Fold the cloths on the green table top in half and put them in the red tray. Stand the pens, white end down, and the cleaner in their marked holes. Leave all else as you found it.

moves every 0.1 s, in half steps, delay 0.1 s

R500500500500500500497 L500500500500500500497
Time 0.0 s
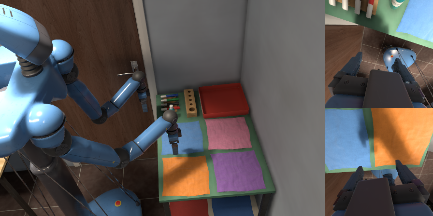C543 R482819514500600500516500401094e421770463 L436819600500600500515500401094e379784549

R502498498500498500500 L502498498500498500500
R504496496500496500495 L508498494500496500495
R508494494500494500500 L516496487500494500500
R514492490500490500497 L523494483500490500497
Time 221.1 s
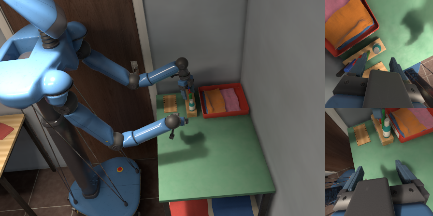C543 R490817562510571570599500486094e406793508 L507810608514598489436500423067e424777611

L458482505487486484500
L452482510489486484506
L446484510489484484500
L442484512489482484505
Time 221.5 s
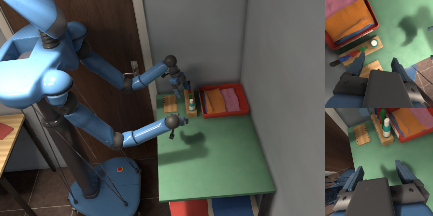C543 R490817562510571570599500486094e406793508 L497806609527595483445501416078e413787613

L442486512491484484500
L446486512492486486506
L454488512494486488500
L460492511494488488505
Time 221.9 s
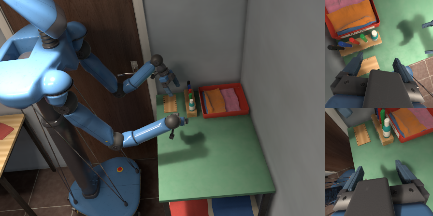C543 R489817562510571570599500486094e406793508 L485803612540590481456500410089e398795614

L470496509496492492500
L482496505498494496500
L492498500
L498500500
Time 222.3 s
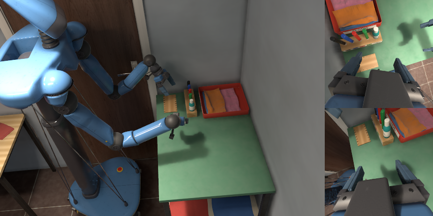C543 R489817562510571570599500486094e406793508 L479801613546587481462500408094e389798614

hold
hold
hold
hold
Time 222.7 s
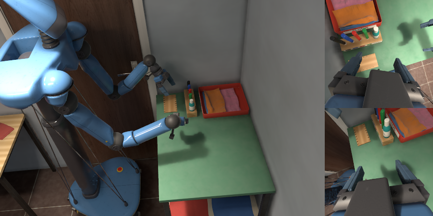C543 R490817562510571570599500486094e406793508 L480802614546587481462500408094e389798614

hold
hold
hold
hold
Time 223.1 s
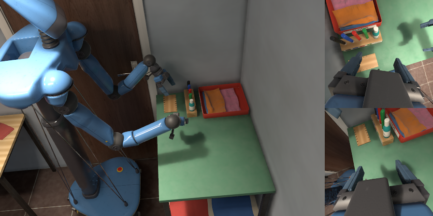C543 R490817562510571570599500486094e406793508 L480802614546587481462500408094e389798614

hold
hold
hold
hold
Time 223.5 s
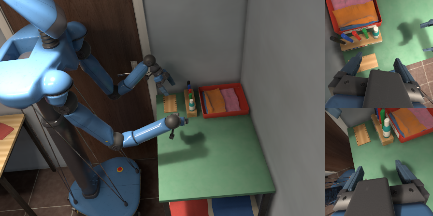C543 R490817562510571570599500486094e406793508 L480802614546587481462500408094e389798614

done
